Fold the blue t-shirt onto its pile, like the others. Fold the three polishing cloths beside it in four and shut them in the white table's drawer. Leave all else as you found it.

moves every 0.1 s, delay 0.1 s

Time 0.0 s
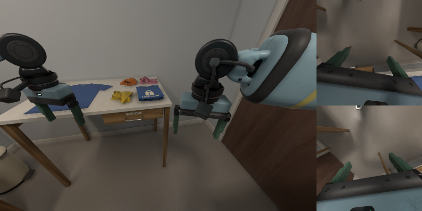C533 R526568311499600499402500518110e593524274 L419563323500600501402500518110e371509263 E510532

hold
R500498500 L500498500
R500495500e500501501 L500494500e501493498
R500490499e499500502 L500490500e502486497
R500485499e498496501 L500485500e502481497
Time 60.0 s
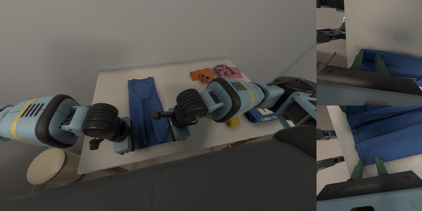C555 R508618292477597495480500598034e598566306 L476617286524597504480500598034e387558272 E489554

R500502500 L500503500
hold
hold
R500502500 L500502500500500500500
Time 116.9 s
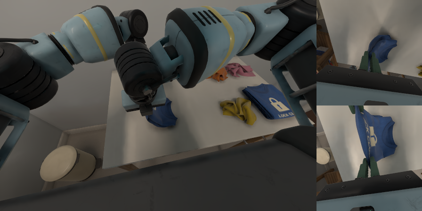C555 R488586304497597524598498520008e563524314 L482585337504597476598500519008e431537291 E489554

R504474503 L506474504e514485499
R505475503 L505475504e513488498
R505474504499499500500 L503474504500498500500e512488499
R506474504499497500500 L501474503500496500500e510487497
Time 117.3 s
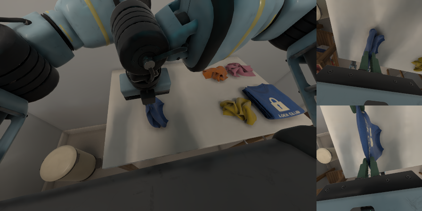C555 R490575306497597523598498520008e566518312 L485573339504597476598501520008e436531290 E489554

R506475505500495500500 L499475504500495500500e509486497
R507476505500493500500 L499476505500494500500
R508477507500492500500 L499477506500492500500
R509482508500491500500 L499482506500491500500
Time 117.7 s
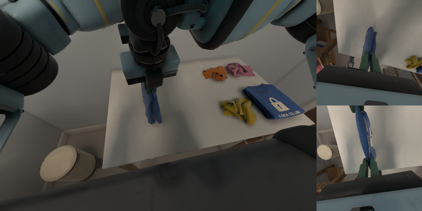C555 R493563308495597523596499529008e571514310 L484562341507597476596500528008e441525289 E489554

R508488509500489500500 L498488505500490500500
R507493509500489500500 L498493505500489500500
R508495509499489500500 L497495505500488500500
R509496511499489500500 L496496505500488501500
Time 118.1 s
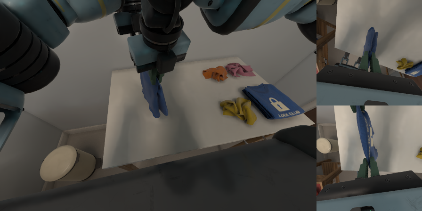C555 R496558312491597521590499544008e577514309 L484557343510597478590500543007e444523289 E489554

R509496513500489500500 L495496506500489501500
R508496512500489500500 L496496506500490500500
R505498507500493500500 L498498504500493500500
R502500502 L499499501
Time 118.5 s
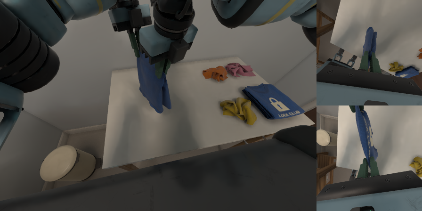C555 R500557317487597519582499557008e583517309 L482555345514597479582501557007e444522288 E489554

hold
R500500500
hold
R503499505500496500500 L498499503500496500500
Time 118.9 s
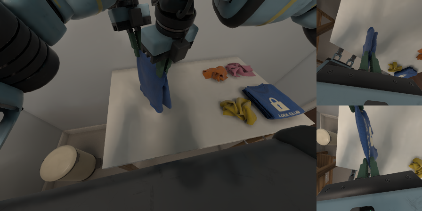C555 R500557318487597519581499558008e584517309 L482555345514597479582501558007e444522288 E489554

R507497511500491500500 L496498505500492500500
R509496515499489501500 L497497506500489500500
R509497515499489501500 L497497506500488500500
R508497514500489500500 L497497505501489500500
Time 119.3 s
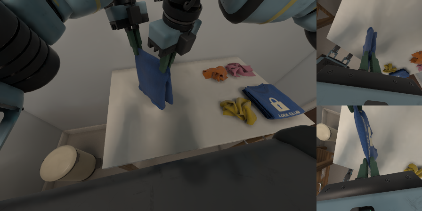C555 R503555323484597517573500568008e587519309 L481554347516597481573501568007e445522288 E489554

R507497514501489499500 L497497505501489500500
R506497514501489499500 L498497505501489500500
R507498514501489499500 L498498505501489499500
R507498515501489500500 L498498505501489499500
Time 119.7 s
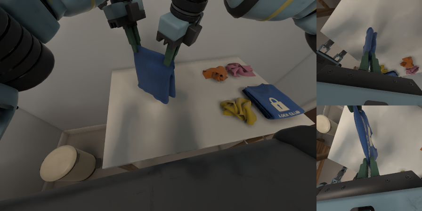C555 R506554329482597515561499579008e589522309 L480553349519597486561499579007e443521288 E489554

R506497516501489500500 L498498504501488500500
R506497516501489499500 L498497504501488500500e491495499
R505498516501489499500 L498497505501489499500e493495499
R505498516501489499500 L499498504501489499500e492497500
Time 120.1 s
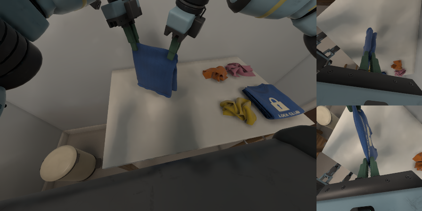C555 R509553336480597513547498588008e591524309 L479552351522597491546497589007e438521288 E489554

R505499515501489499500 L498499504501489500500e492498500
R504499515501489500500 L498499504501489500500e492498499
R503499515501489500500 L499499503501489500500
R503499515501489499500 L499499503501489500500
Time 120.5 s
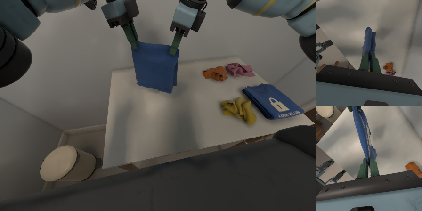C555 R511553343478597511531496595008e590525309 L479552353524597496530496595007e435520288 E489554

R503499515501489499500 L499499503501489500500
R502500516501490500500 L499500504501489500500
R502500516502490500500 L499500503501489500500
R502500516502489500500 L499500503502488500500
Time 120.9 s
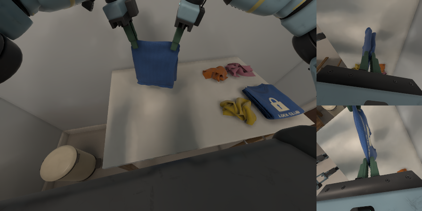C555 R511553350477597509515495599008e588526310 L478551355524597502514494599007e432519287 E489554

R502500516501489500500 L499499503502489500500
R501500515501489500500 L500500503501489500500
R501500515502489500500 L500500502501489500500
R501500515502489499500 L500500502501489500500
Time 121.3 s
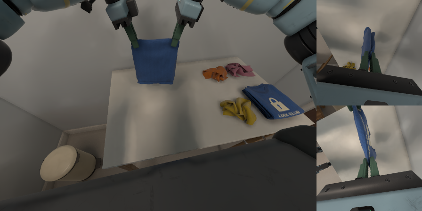C555 R512553357475597507498493600008e585527311 L478551356524597509497492600007e428518287 E489554

R500499514501490499500 L500500502501489500500e496494497
R500499512501491500500 L500500502501490500500
R500499509501493500500 L500500501501493501500
R500500505 L500500500500496501500
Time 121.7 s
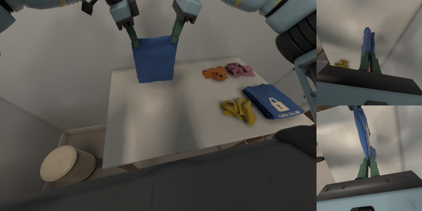C555 R512553363475597504483491598008e581527313 L479551357522596514481490598007e427517286 E489554

R500500502501499500500
L499500500500500500500
hold
hold
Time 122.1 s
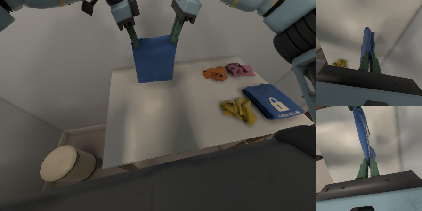C555 R512553364475597505481491598008e579527313 L479551357522597515479490597007e426516286 E489554

hold
hold
B500498500
B499495500
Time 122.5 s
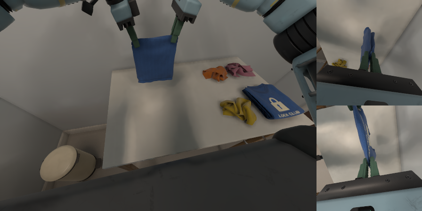C555 R512553364475597505481490598008e579527313 L479551357522596515479490597007e426516285 E489554

B499493500
B499490500
B499488500
B498486500
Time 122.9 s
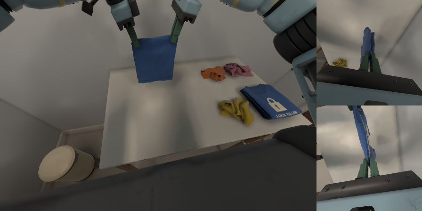C555 R512553364475597505481490598008e579527313 L479551357522596515479490597007e426516286 E489554

B498484500
B498481500
B498479500
L501500500 B497477500
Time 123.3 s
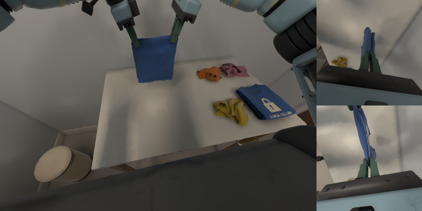C555 R512553364475597505481490598008e579527313 L479551357522596514479490597007e425516286 E489554

B497475500
B497473499
B497472499
B497470500
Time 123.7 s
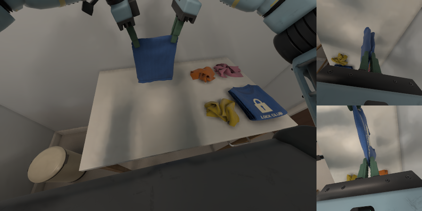C555 R512553364475597505481490598008e578527313 L479551357522597514479490597007e425516285 E489554

B496469500
B496467500
B496466500
B496464500
